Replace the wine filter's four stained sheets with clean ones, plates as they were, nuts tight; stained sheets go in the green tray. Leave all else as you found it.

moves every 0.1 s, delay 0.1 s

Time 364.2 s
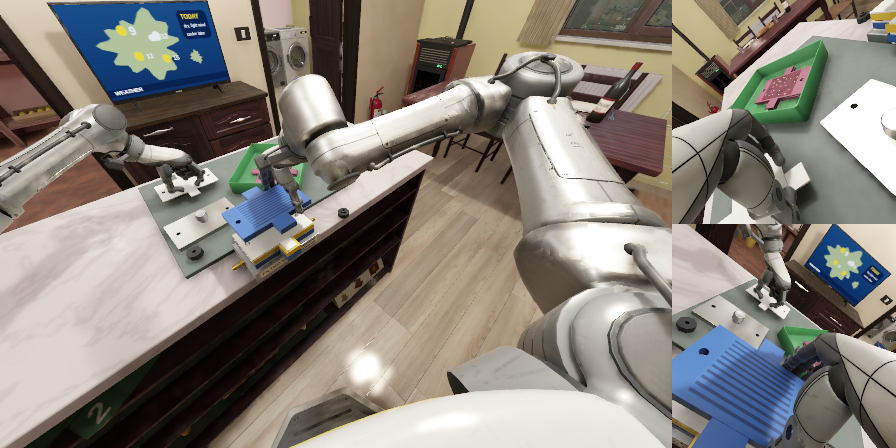C546 R471582350499600501432499573091t510497634i526604636m507605636r489606631e577530349 L390604389500600504425503434016t516472622i518427624m507453580r489457571e371558285 E481546

R501509499499501502500t499549496 L502508499500498500500
R502509500t499549496 L502508499
R501507499t499549496 L501506499
R500507499t499549496i498474501 L501504499
R500505499t499549496 L501503499t500497500i500504500
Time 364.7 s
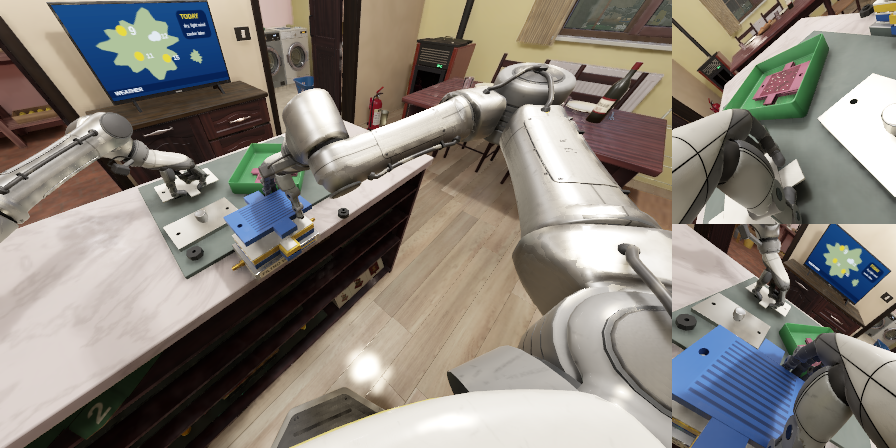C546 R471586350498600500433498574091t510497634i526604636m507605636r489606631e577534350 L391608389500600504427503432016t516472622i518427624m507453580r489457571e371560284 E481546

R501502499t499549496 Lt501495500i501506500
Rt499549496 Li501506499
R501499499500500501500t499549496 Lt500497499i501504498
Rt499549496 Lt500492498i501509496m500500498r500499498
Rt499549496 Lt500495499i500505498m500500497
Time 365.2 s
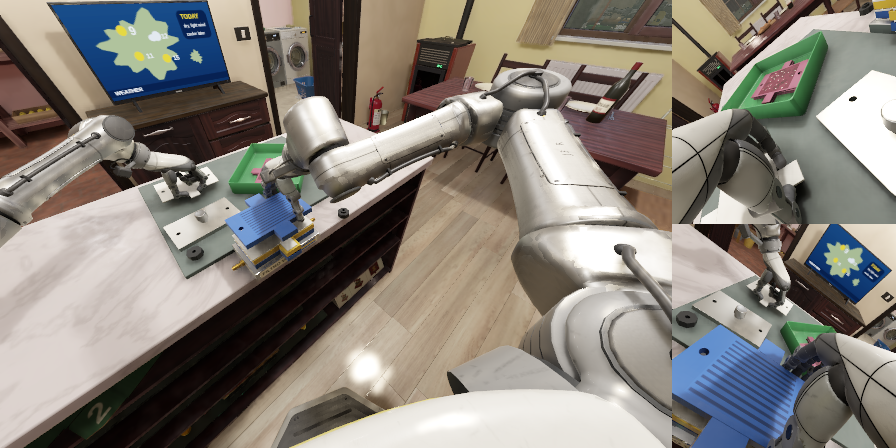C546 R471587350497600500433498574091t510497634i526604636m507605636r489606631e577535350 L391609389500600504427503432012t516469622i518431624m507453580r489457571e371561285 E481546

Rt499549496 Lt500495499r500500498
Rt499549496 Lr500500498
Rt499549496 L501498499t501495498i501505498
Rt499549496 L501497499
Rt499549496 L501495499
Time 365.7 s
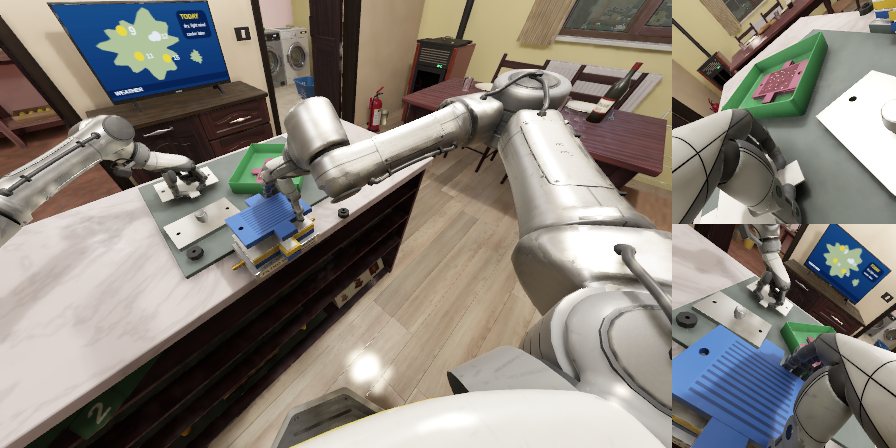C546 R471587350497600500433498574091t510497634i526604636m507605636r489606631e577535350 L391609389500600504427503432010t517469622i518432624m507453577r489456568e371560285 E481546

Rt499549496 L501491499
Rt499549496 L501490498
Rt499549496
Rt499549496 L500497499
Rt499549496
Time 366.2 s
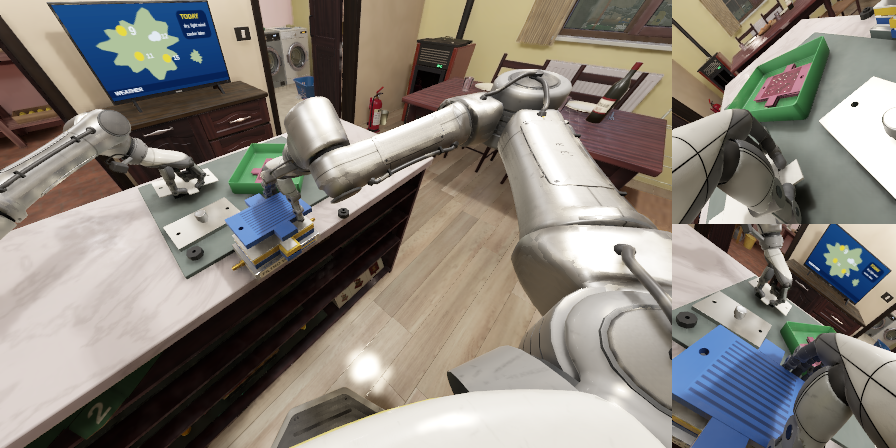C546 R471587350497600500433498574091t510497634i526604636m507605636r489606631e577535350 L391606389500600504427503432010t517468622i518432624m507453577r489456568e371559285 E481546

Rt499549496 L501499499
Rt499549496
Rt499549496
Rt499548496
Rt499548496r499492501
Rt499549496
Rt499549496
Rt499548496
Rt499548496
Rt499548496r500492501
Rt499548496
Rt499548496
Rt499548496
Rt499548496
Rt499548496
Rt499548496
Rt499548496
Rt499548496
Rt499548496
Rt499548496
Rt499548496
Rt499548496
Rt499548496
Rt499548496 Lt500497499i500503499
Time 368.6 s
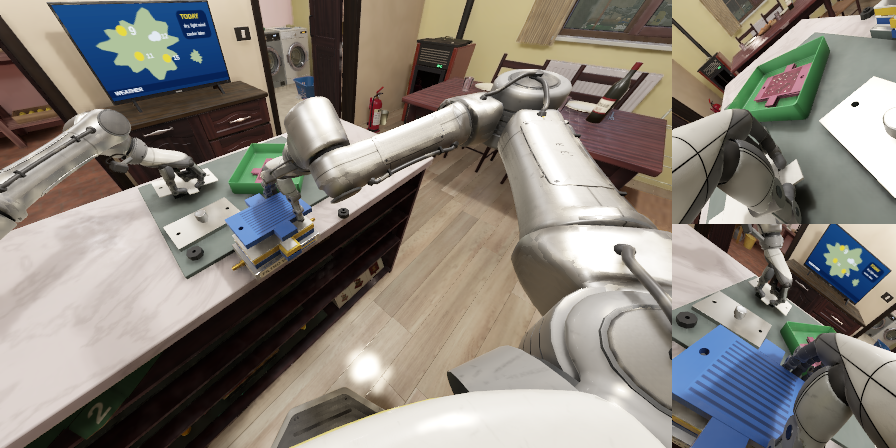C546 R471587350497600500433498574091t510497634i526604636m507605636r489606631e577535350 L391606389500600504427503432010t517468622i518432624m507453577r489456568e371559285 E481546

Rt499548496 Lt500499500i500501500
Rt499548496 Lt500501500i500499500
Rt499548496
Rt499548496 Lt500502500i500499500
Rt498548496 Lt499504500i499495500m500500501r500500501
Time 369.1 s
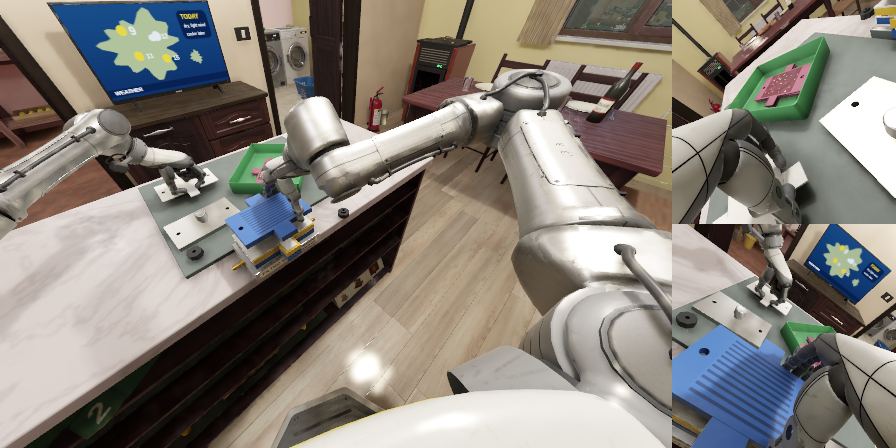C546 R471587350497600500433498574091t510497634i526604636m507605636r489606631e577535350 L391606389500600504427503432011t517469622i518431624m507453577r489456568e371559285 E481546

Rt498548496 Lt499505501i499494500m500500502r500500502
Rt498548496 Lm500500503r500501503
Rt498548496 Lt500502500
Rt498548496
Rt498548496
Rt498548496
Rt498548496
Rt498548496
Rt498548496 L501496499
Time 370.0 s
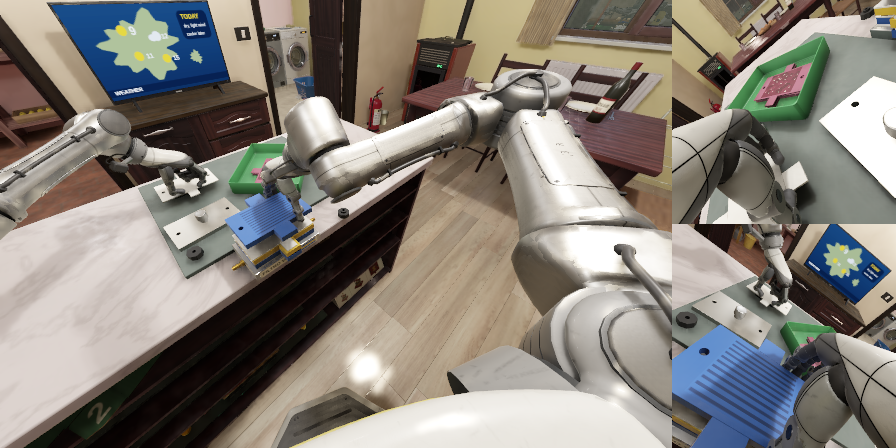C546 R471587350497600500433498574091t510497634i526604636m507605636r489606631e577535350 L391606389500600504427503432019t516474622i517425624m507453580r489457571e371559285 E481546

Rt498548496 L501490499
Rt498548496 L501487499t500497500i500503500
Rt498548496 Lt500496499i501505498
Rt498548496 Lt500499500i500501500
Rt498548496 L500499498t500498500i500502500
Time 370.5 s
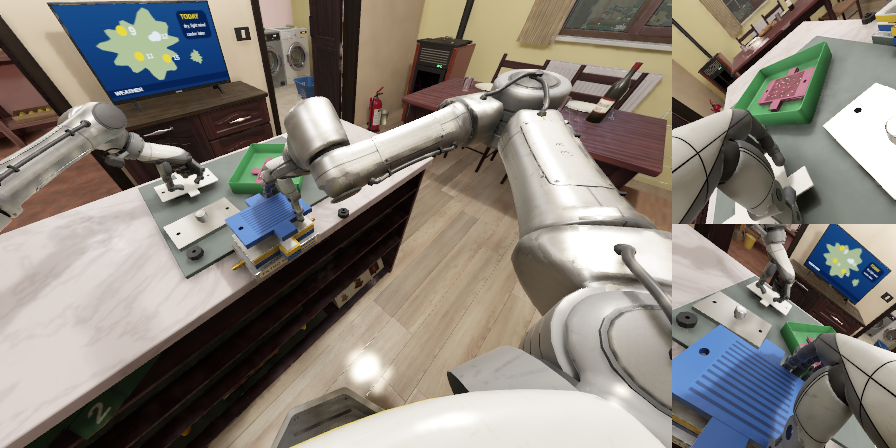C546 R470587350497600500433498574091t510497634i526604636m507605636r489606632e577535350 L391602389500600504427503432015t516471621i518428623m507453580r489457571e371558285 E481546

Rt498548496 Lt500493499i501507498m500500498r500499498
Rt498548496 Lt500500501i500500501m500500501r500500501
Rt498548496 Li500497501m500500501r500500501
Rt498548496 L501499499
Rt498548496 Lt500501500
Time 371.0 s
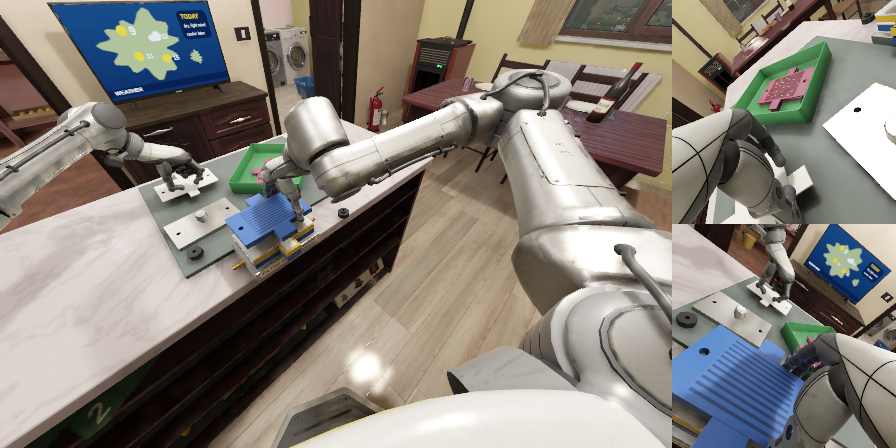C546 R471587350497600500433498574091t510497634i526604636m507605636r489606632e577535350 L391602389500600504427503432014t516471622i518428624m507453580r489457571e371558285 E481546

Rt498548496 L501501499
Rt498548496 L501504499e503499502
Rt498548496 L501508498
Rt498548496 L501509498
Rt498548496 L501509498
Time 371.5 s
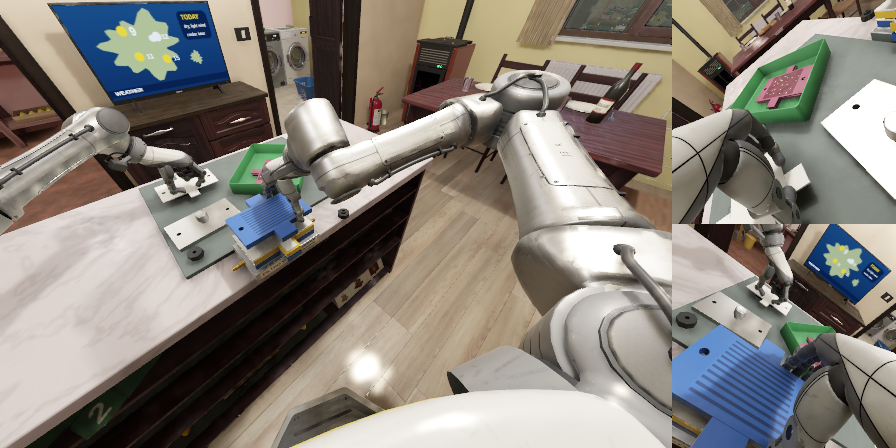C546 R471588350497600500433498574091t510497634i526604636m507605636r489606631e577536350 L391606389500600504427503432015t516471622i518427624m507453580r489457571e371558285 E481546

Rt498548496 L500506499
Rt498548496r501492501 L500504499
Rt498548496 L501503499
Rt498548496 L502502499t501497500i500503500
Rt498548496r500492501 Lt501495500i500505500
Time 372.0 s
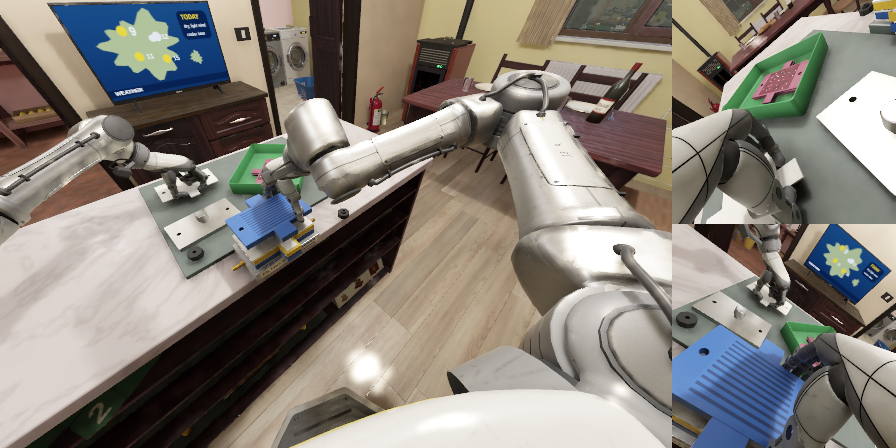C546 R471588350497600500433498574091t510497634i526604636m507605636r490606631e577536350 L391609389500600504427503432015t516471622i518427624m507453580r489457571e371560284 E481546

Rt498548496 Lt501495500i500505500
Rt498548496 Lt500495499i500505498
Rt498548496 Lt501484494i503516492m500500497r500499497
Rt498548496 Lt502475489i505525486r500500497
Rt498548496 Lt502478491i504521489m500500496r500500497
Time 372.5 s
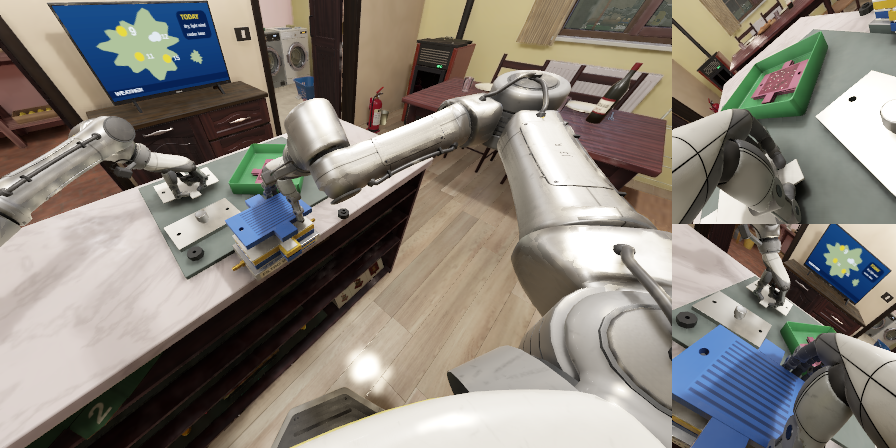C546 R471588350497600500433498574091t510497634i526604636m507605636r489606631e577536350 L391609389500600504427503432009t517467622i518431623m507453578r489456569e371560285 E481546

Rt498548496 Lt501481493i503519491m500500497r500500497
Rt498548496 Lt501482494m500500497r500500497
Rt498548496 L500497499t501485495i503517492m500500497r500500497
Rt498548496 L500494499t501488497i503514494m500500497r500499497
Rt498548496 L501491499t501488496m500499498
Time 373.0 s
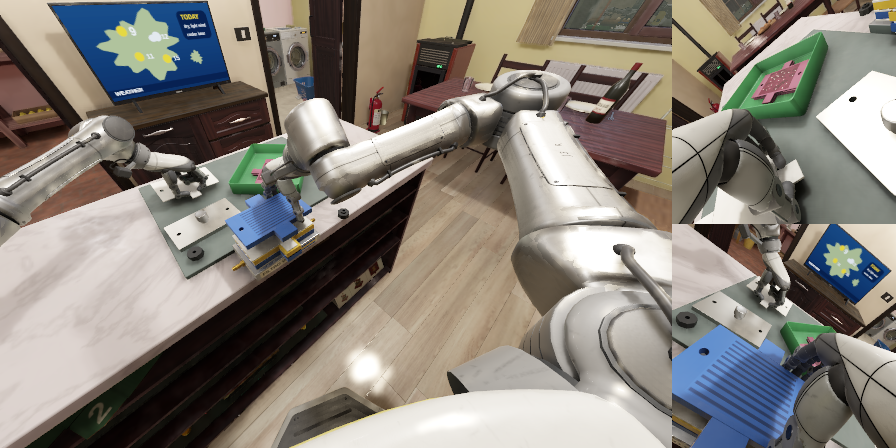C546 R471588350497600500433498574091t510497634i526604636m507605636r489606631e577536350 L391609389500600504427503432008t517466622i518430624m507453573r489456565e371560285 E481546

Rt498548496 L501490498t501488496i503515493
Rt498548496 Lt500488496
Rt498548496 Lt501488496
Rt498548496 Lt501488496m500500499
Rt498548496 L501499499t501488496
Rt498548496 Lt501488496r500499500
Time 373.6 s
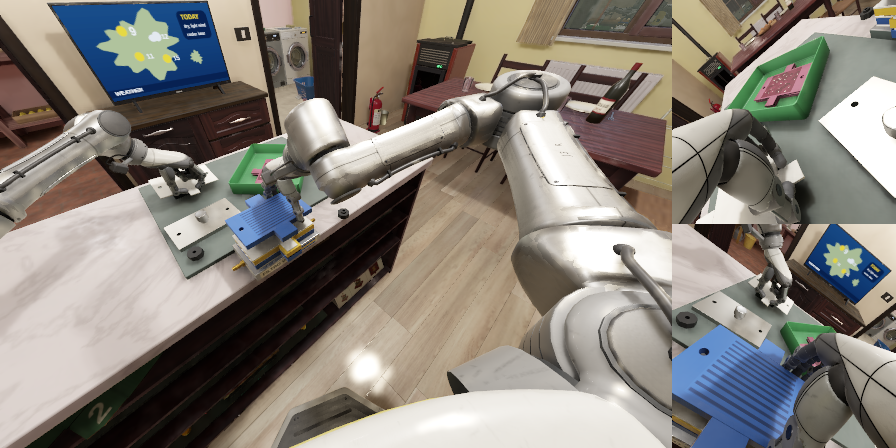C546 R471588350497600500433498574091t510497634i526604636m507605636r489606631e577536350 L391606389500600504427503432009t517466622i519430624m507452571r489455563e371559284 E481546

Rt498548496 Lt501488496
Rt498548496 Lt501488496
Rt498548496 Lt501488496
Rt498548496 Lt501488496
Rt498548496 Lt501488496
Rt498548496 Lt501488496
Rt498548496 Lt501488496
Rt498548496 Lt501488496
Rt498548496 Lt501488496
Rt498548496r499492501 Lt501488496
Rt498548496 Lt501488496
Rt498548496 Lt501488496
Rt498548496 Lt501488497
Rt498548496 Lt501488497
Rt498548496 Lt501488496
Rt498548496 Lt501488496r500500499
Rt498548496 Lt501488496m500500499
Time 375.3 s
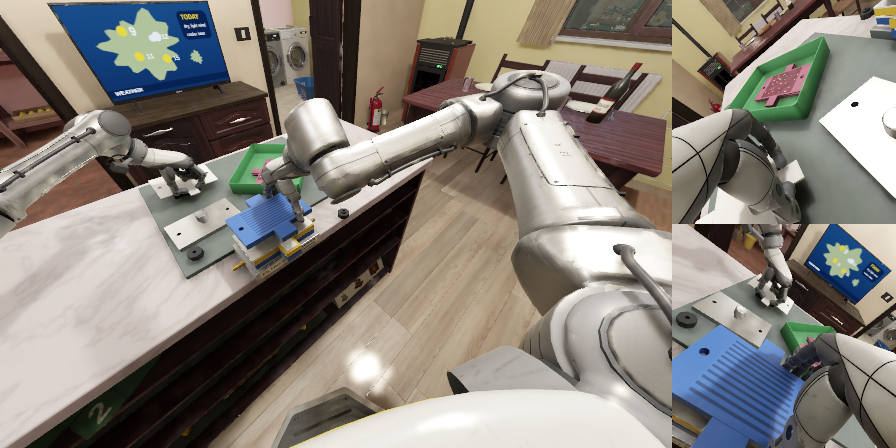C546 R471588350497600500433498574091t510497634i526604636m507605636r489606632e577536350 L391606389500600504427503432009t517466622i519430624m507452571r489454563e371559284 E481546

Rt498548496 Lt501488496
Rt498548496 Lt501488496
R500500499t498548496r500492501 L501498499t501488496
R500507498t498548496 L501492499t501488496
R501514498t498548496 L501484499t501488496
R501517499t498548496 L501474499t501488496
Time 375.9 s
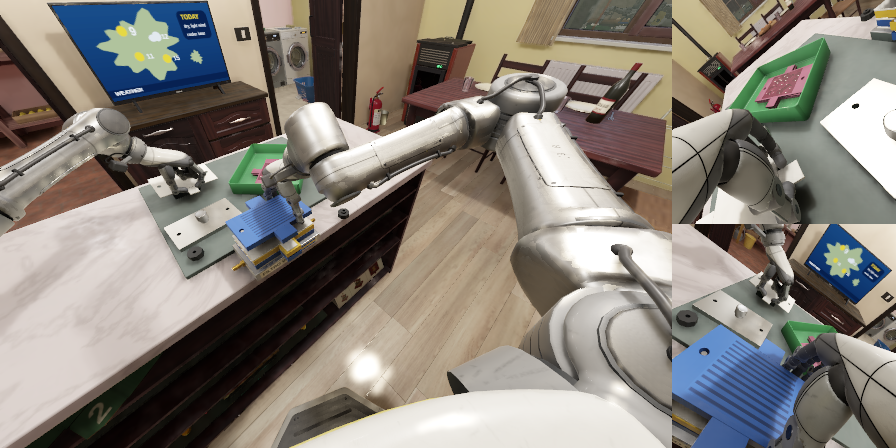C546 R470590350497600500433498574091t510497634i526604636m507605636r489606632e577537350 L391604389500600504427503432009t517466622i519430624m507452570r489454562e371558285 E481546

R501515499t498548496 L501465498t501488496
R501512499t498548496 L503456497t501488496
R501508498t498536499i498480501m500488500r500494501e501507501 L506452495t501488496e502475503
R501504499t499512501i499493501m500496500r500498500 L514458490t501488496
Rt500499500i500501500m500501500r500501500 L522470484t501488496
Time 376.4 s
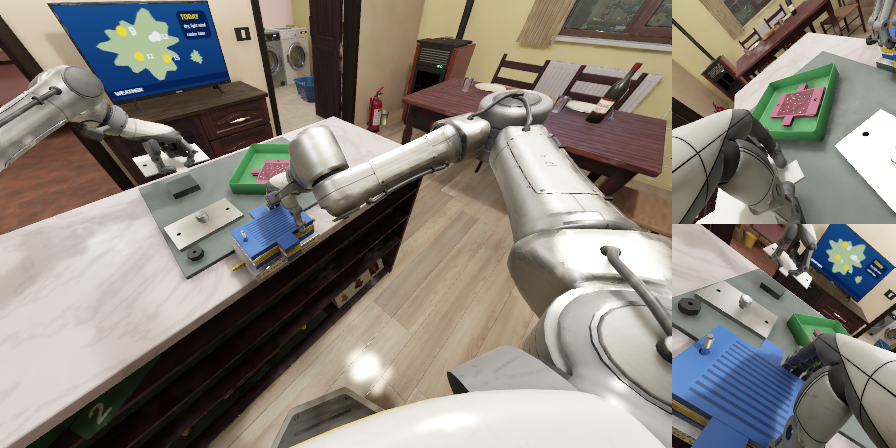C546 R470597350497600500433498574091t510497634i525604636m507605636r489606632e577543351 L392585388500600504427503432009t517466622i519430624m507452570r489454562e370549284 E481546

L527484480t501488496
Ri500501500m500501500r500501500 L529492480t501488496
Rt500501500i500501500m500501500r500501500 L531497479t501488496
R500497499t500499500i500503500m500503500r500503500 L531499478t501488496
R500486499t499494499i500507498m500507499r500507499 L531500478t501488496
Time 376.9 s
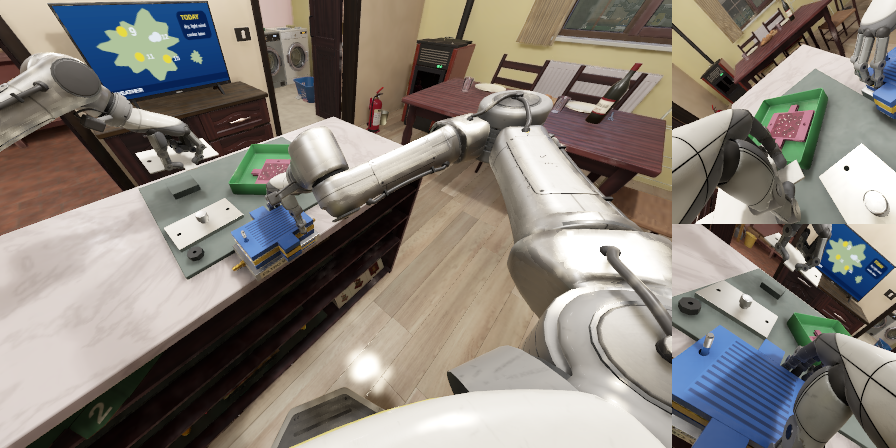C546 R470597350497600500433498574097t509494633i525607636m507607635r489607631e577543351 L407579378500600504427503432009t517466622i519430624m507452570r489454562e365546278 E481546

R501473500t500499500i500501500m500501500r500501500 L531499478t501488496e495498492
R504461504500499499500t500498500i500502500m499502500r500502500 L531499478t501488496
R509456511500497499500r500501500 L531498478t501488496
R518467524500493499500r500502500 L531499479t501488496
R526484537500489499500m500501500e535491487 L530499479t501488496
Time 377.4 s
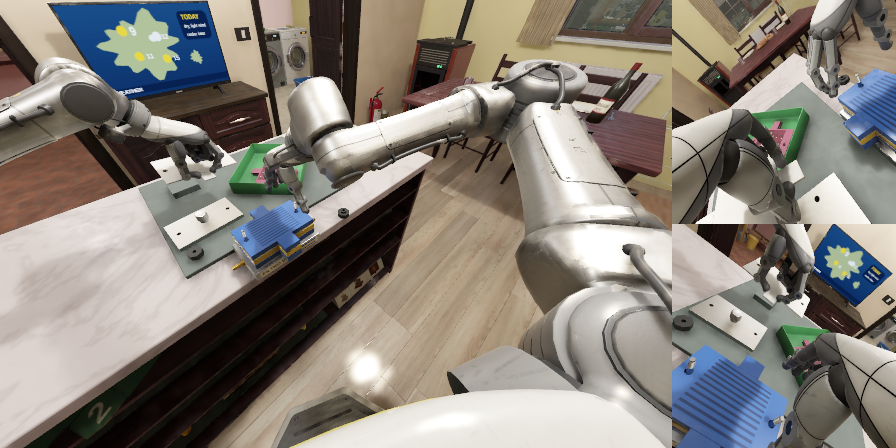C546 R473581354498600500430498572103t509490633i525611635m506612635r489612631e580532349 L423578367500600505427503432009t517466622i519430624m507452570r489454562e362544274 E481546

R531494544500487500500e534497486 L531500479t501488496
R532496545501487500500e530497486 L531500479t501488496
R532496545501488499500 L531499478t501488496
R530495543501488499500 L530498478t501488496
R525496536501490499500 L530499478t501488496
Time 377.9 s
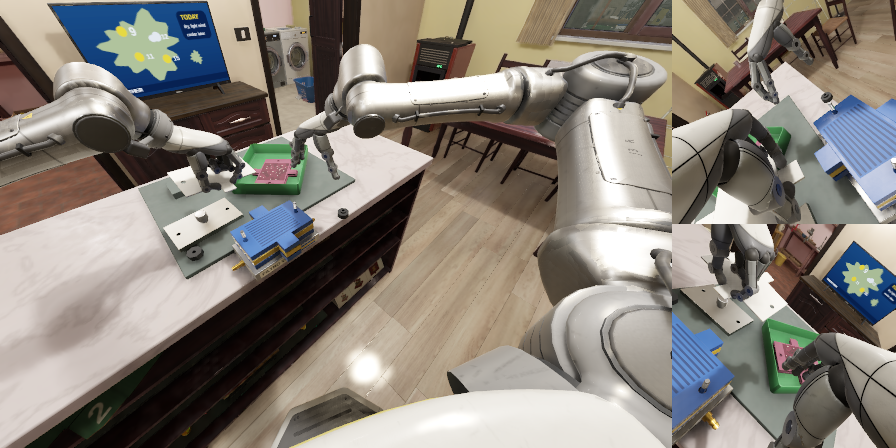C546 R488578377499600500416500554103t509490633i525610636m507612635r489613631e596529342 L438578356500600504427503432009t517466622i519430624m507452570r489454562e361544273 E481546

R519497527501492499500 L530500479t501488496
R511498515 L530500479t501488496
L530499478t501488496
L530499478t501488496
L529499478t501488496
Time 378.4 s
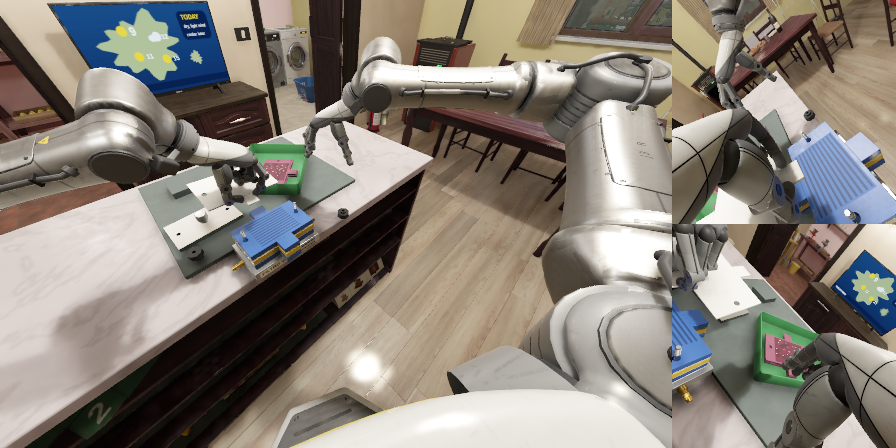C546 R495577387500600500411500546103t509490633i525610636m507612635r489613631e599529340 L454578345500600504427503432009t517466622i519430624m507452570r489454562e364544276 E481546

R500499499500500500500 L530499478t501488496
L530500478t501488496
L529503479t501488496
L525506481t501488496
L516511487t501488496e506506508
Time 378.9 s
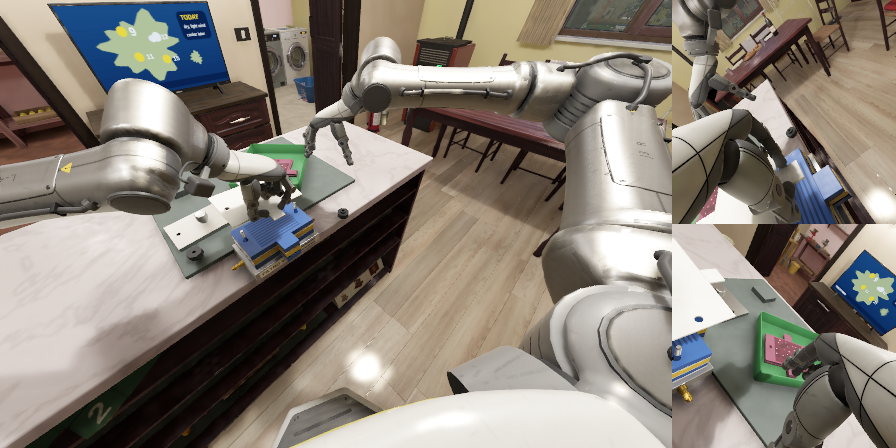C546 R495577387500600500411500546103t509490633i525610636m507612635r489613631e599529340 L470579335500600504427503432009t517466622i519430624m507452570r489454562e369545283 E481546

L507514494t501488496
L501510498t501488496
Lt501488496
Lt501488496i502515492
Lt501488496
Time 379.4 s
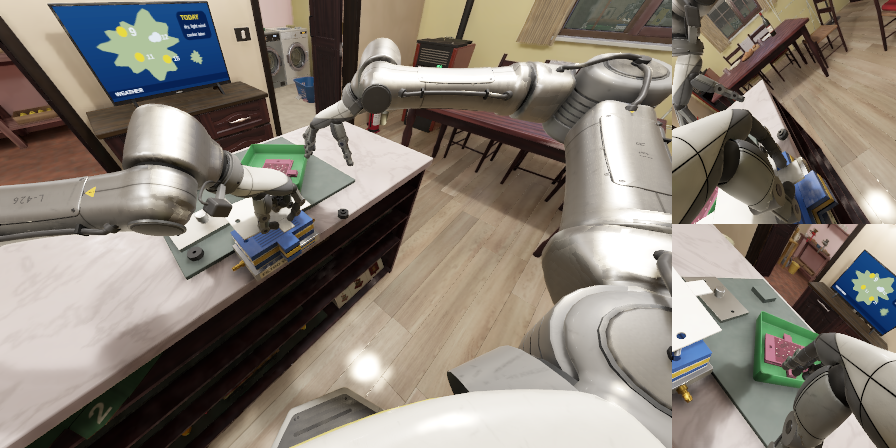C546 R495577387500600500411500546103t509490633i525610636m507612635r489613631e599529340 L473584333500600504427503432009t517466622i519430624m507452570r489454562e371548285 E481546

Lt501488496
Lt501488497
R499499499 Lt501488497
R499499498 L499499499t501488496i503515493
R499499498 Lt501487496
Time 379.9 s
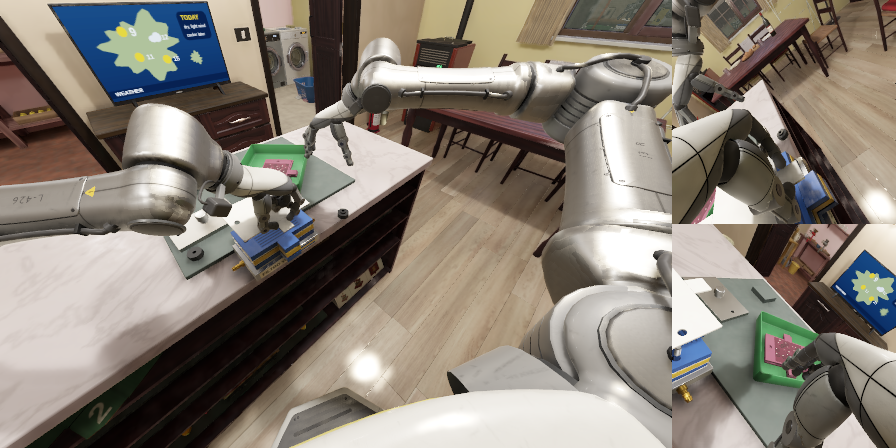C546 R495577387500600500411500546103t509490633i525610636m507612635r489613631e599529340 L473584333500600504427503432009t517467623i518431624m507452570r489454562e371548285 E481546

Lt501487496
Lt501488496
Lt501488496
Lt501488496
Rr499491501 Lt501487496
Rr499460495 Lt501486495i503516492
Rr500435467 Lt501486495m500499499
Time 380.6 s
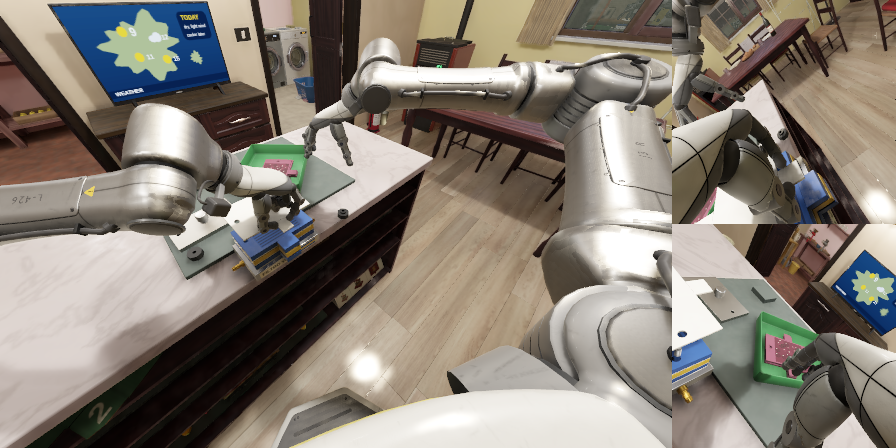C546 R495577387500600500411500546103t509490633i525610636m507612635r488606632e599529340 L472584333500600504427503432009t517467622i519431624m507452570r489454562e370548285 E481546

Rr501447446 Lt501485495i502517491r500500499
Rr502476454 Lt501484495i502518491
Rr501496477 Lt501484495m500500499r499499499
Rr500500491 Lt501483494
Rr500501495 Lt501483494m500500499r500499499
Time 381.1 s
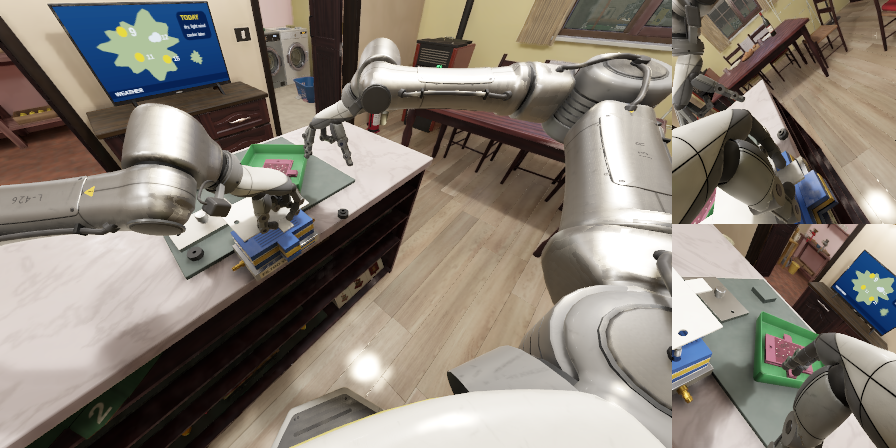C546 R495577387500600500411500546103t509490633i525610636m507612635r489543575e599529340 L472584333500600504427503432010t517467622i518431624m507451569r489454561e370548285 E481546

Rt501505501i500499500m500497500 L499500499500500499500t501484494
Rt501509501i500495500m500493500 L499501499499501498500t501484494
Rt502511500i500493499m500490500 L499502499499502496500t501484494
Rt502510500i501495499m500490500 L499502499499502496500t501483494
Rt501509500m500490500 L499503499498502496500t501483494
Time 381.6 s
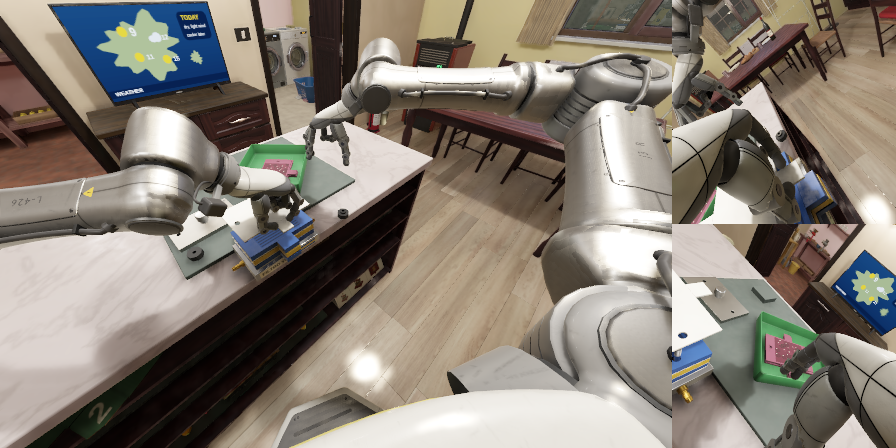C546 R495577387500600500411500546085t510501634i525601637m506604635r489544572e599529340 L472585333504600503426505433010t517467622i518431624m507451568r489453560e369549284 E481546

Rt501504500i500496499m500495500 L499502499498502496500t501483494
Rt501503500i500498499m500495500 L499502499499502496500t501484494
Ri500497500 L499502499499502496500t501484494
Ri500499500m500499500 L499503499498502496500t501483494
Rt500507500i500496500m500497500r500500499 L499502499499502496500t501483494
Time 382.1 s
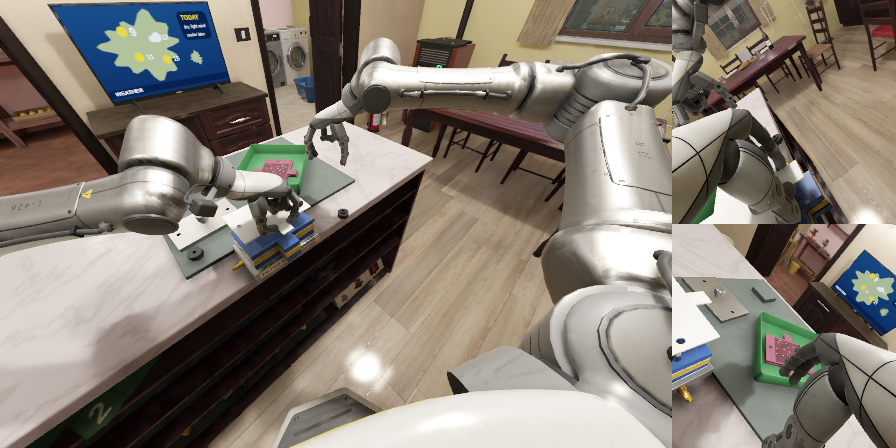C546 R495577387500600500411500546071t512508634i526597635m506594635r489544572e599529340 L472587333511599499424508436010t517467622i518431624m507451568r489453560e367553282 E481546

Rt500501500i500499500m500499500r500499500 L499503499499501497500t501484494
Rt500501500i500499500m500499500 L500505499t501484494i504519490
Rt500497500i500499500m500501500 L500507499t501484494
L500507498t501484494
Rr500501500 L500506498t501483494
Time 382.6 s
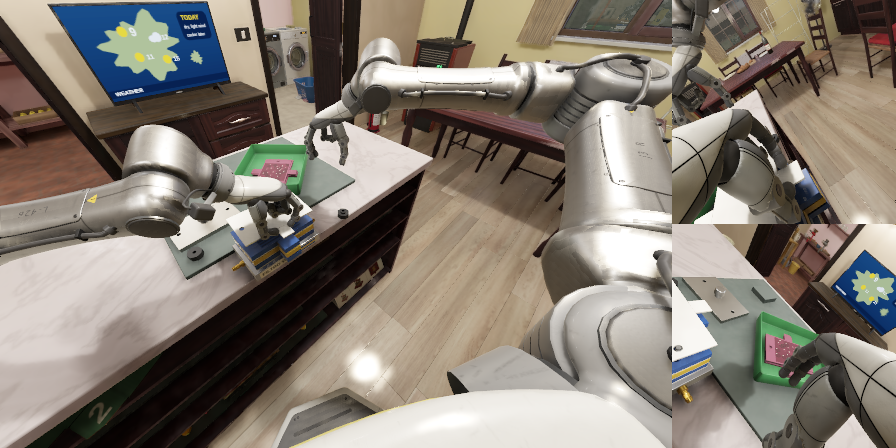C546 R495577387500600500411500546068t512509634i526594635m506593635r489543572e599529340 L472590333514599498423510437010t517467622i519431624m507451568r489453560e366556280 E481546

L500503498500501500500t501482494
Lt501482493i503520489
Lt501482493
Lt501482494i502519490
L500497500t501483494
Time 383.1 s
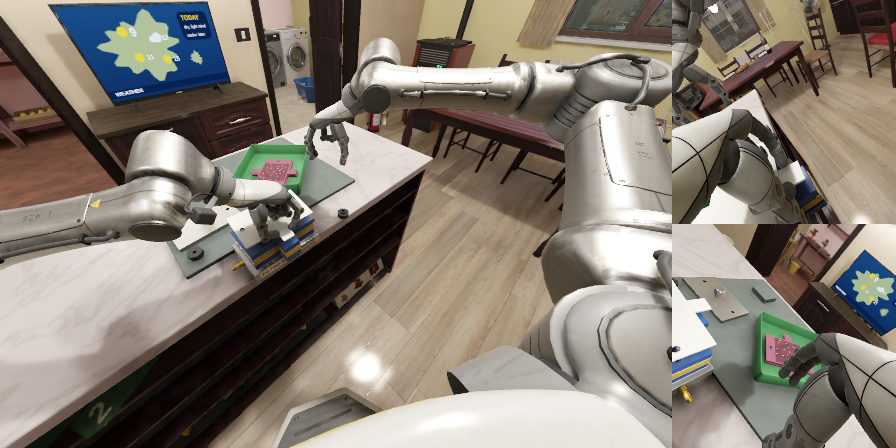C546 R495577387500600500411500546069t512509634i526594635m506594635r489544572e599529340 L472591333514599498423510437010t517467622i521431624m507451568r489453560e366557280 E481546

L500493500t501483494
L500490499t501483494
L500488498t501483494i502518491
L500490498t501483494
Lt501484494
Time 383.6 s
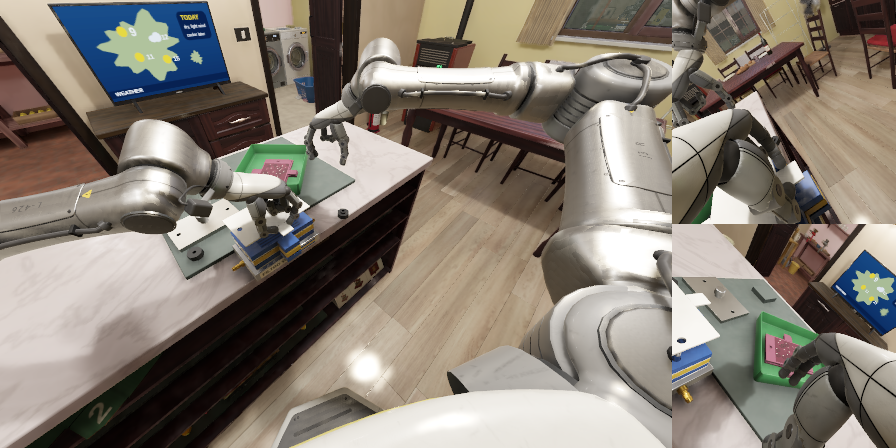C546 R495577387500600500411500546069t512509634i526594635m506594635r489544572e599529340 L472587333514599498423510437010t517467623i518431624m507451568r489453560e366554280 E481546

L500499499t501484494
Lt501484494
Lt501484494
Lt501484494
L501501499499502499500t501484494
L501502499t501483494
L500503499499502499500t501483494
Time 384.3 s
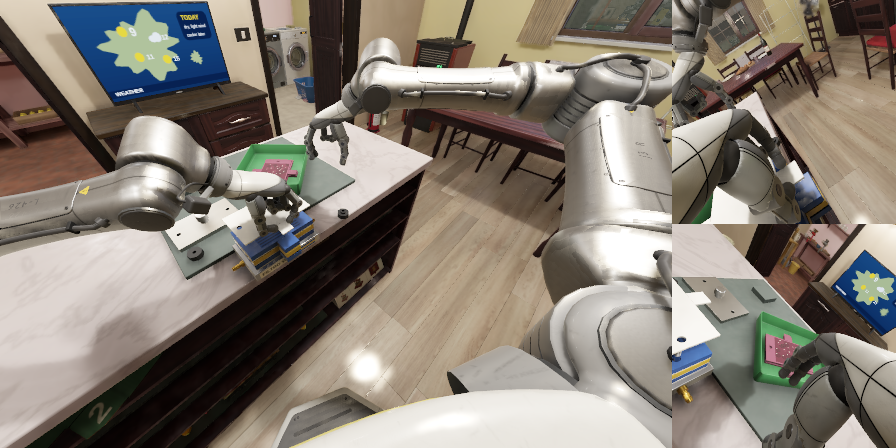C546 R495577387500600500411500546069t512509634i526594635m506594635r489544572e599529340 L472587333515599497422510438010t517467623i518431624m507451568r489453560e366554280 E481546

L500504499499502499500t501483494
L500505499t501484494
L500506499t501484494
L500506499t501484494
L500504499t501483494
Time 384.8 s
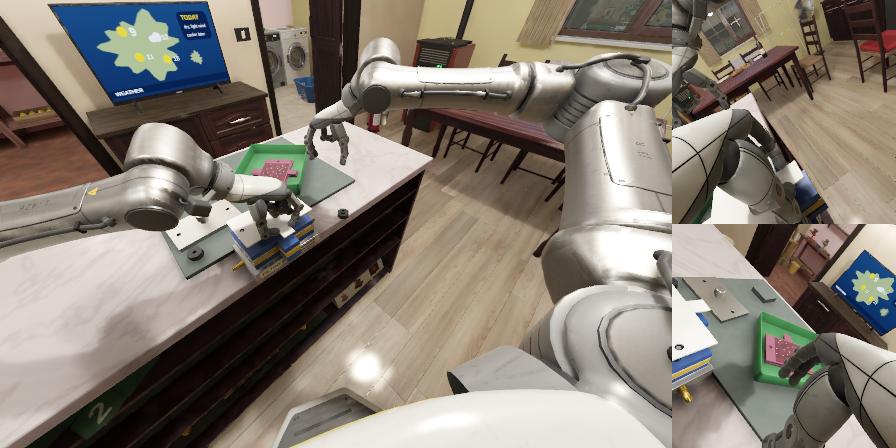C546 R495577387500600500411500546069t512509634i526594635m506594635r489544572e599529340 L473589333516599495421510440010t517467623i518431624m507451568r489453560e366556280 E481546

Lt501483494
Lt501483494
Lt501484494
Lt501484494
Rt501503500i500496500m500497500 L500503498t501484494
Rt501507500i500493500m500493500 L499510498t501483494
Rt502509500i500491500m500490500 L499514498t501483494
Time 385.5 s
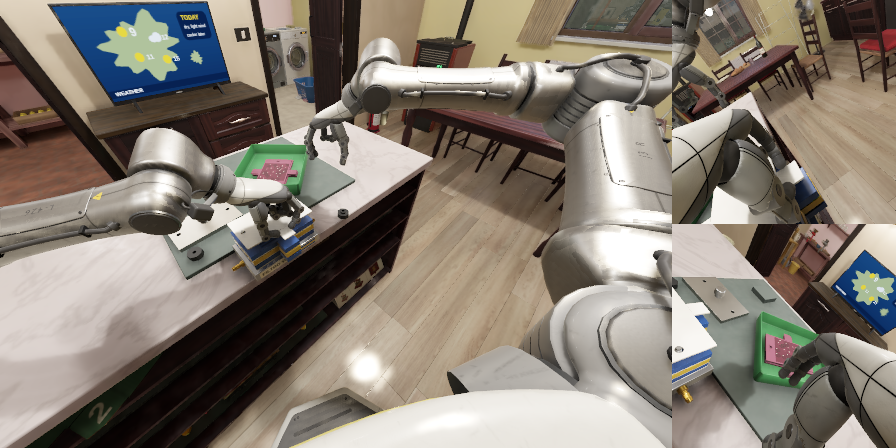C546 R495577387500600500411500546067t512509634i526593635m506593635r489544572e599529340 L473591333516599495421510440010t517467623i518431624m507451568r489453560e366557280 E481546

Rt502510500i500490500m500489500 L499512499t501483494
R493499497t500503500i500498500m500498500 L500508499499500500500t500491497i502509496
R482499493500499500500t501518497i499491499m500492498r500500498 Lt500501500i500501500
R472499490t500499500i500497500m500497500r500499500 Li500499500
R466499489t500500501i500497500 L500500499501501500500t500501500
